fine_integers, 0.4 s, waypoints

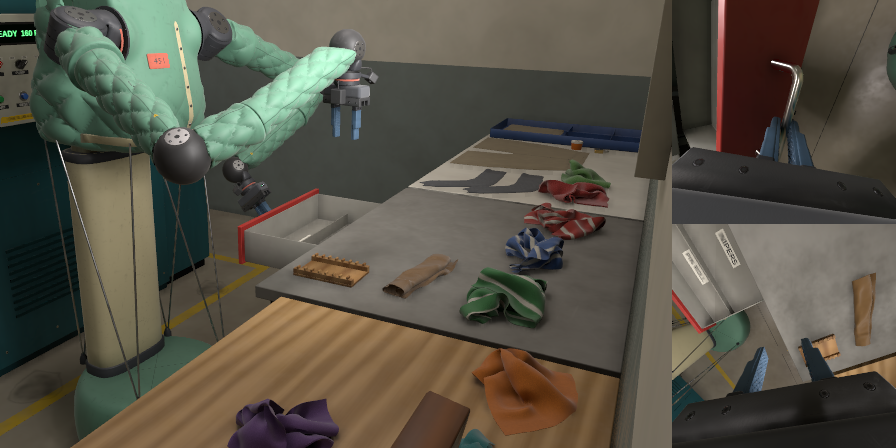R 695 50 1093, 0 0 -100, 99 -11 0, 48. L 259 323 707, 67 3 -74, -74 -5 -67, 12. Base. Camera 1478 -1346 1393, -47 82 -32, 86 51 2
69519,5023,109271,-23438,-20910,-30,4773,25859,32319,70712,-18479,17331,-6745,1175,0,0,0

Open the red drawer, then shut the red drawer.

69586,5011,109229,-23436,-20907,-25,4773,41495,33459,70860,-18385,17315,-6711,24,2,-1,-1
